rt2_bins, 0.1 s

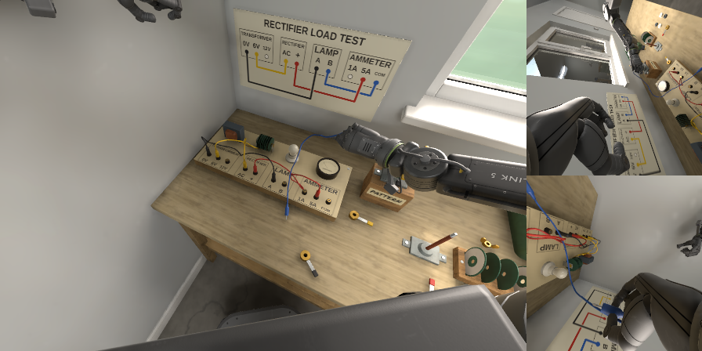R 510 -298 268, 89 -21 -41, 28 95 14, 1, tips 13 28 90, 16 47 91, 6 37 53, -9 36 47, -18 35 43. L 603 96 521, 57 -21 -79, 22 97 -10, 13, tips 14 -21 90, 14 -58 91, 5 -36 62, -8 -34 56, -18 -33 50. Base. Camera 125 -12 673, 58 -9 -81, -15 -99 0

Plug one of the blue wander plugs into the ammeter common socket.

0 118 130 110 128 128 128 255 128 128 128 128 128 128 128 128 128 128 128 128 128 128 128 128 128 128 128 128 128 212 128 128 128 128 128 128 128 128 128 128 128 128 128 128 128 128 128 128
